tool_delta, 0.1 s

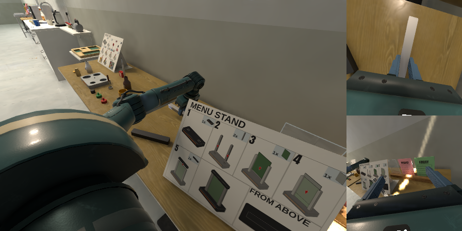R 428 229 -201, 28 7 96, 96 5 -28, 110. L 47 458 649, -21 94 27, 77 -1 64, 22. Base. Head 50 37. Camera 524, 0 60 80, 100 0 0

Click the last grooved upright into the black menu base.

R500500500 L511514453488500503479 B500500500
